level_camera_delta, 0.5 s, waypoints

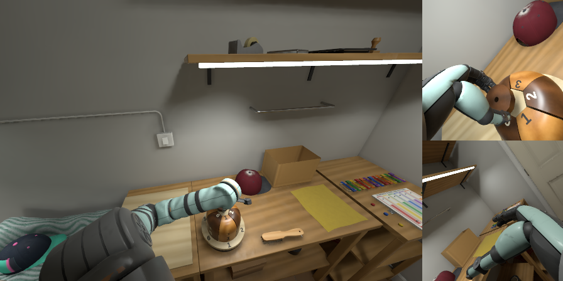R 419 464 -69, -24 2 97, 97 -6 25, 81, tips 13 -10 103, 18 89 104, 3 90 105. L 41 539 404, -1 100 -2, 14 -2 -99, 45, tips 12 -10 105, 17 -68 105, 3 -67 105. Base. Head 46 28. Camera 1539, -1 48 88, 100 1 0

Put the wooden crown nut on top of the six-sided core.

R499499499500500500500t500500500i500500500 L507503501503494499485t501480497i500513498m500507498 B500500500 E500500
